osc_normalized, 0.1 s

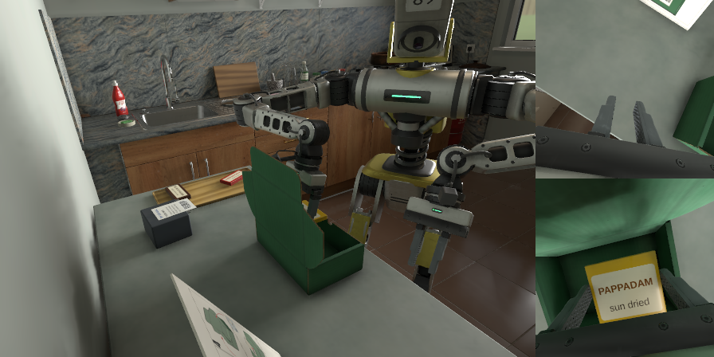R 422 -170 113, 22 -12 -97, -46 -89 0, 99. L 475 142 112, 54 -6 -84, -12 -99 0, 27. Base. Camera 1051 189 549, -74 -52 -42, -55 83 -6

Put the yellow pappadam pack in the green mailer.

[-0.001, -0.002, -0.009, 0.000, 0.000, 0.000, -0.74, 0.000, 0.000, 0.000, 0.000, 0.000, 0.000, 0.50, 0.000, 0.000, 0.000]
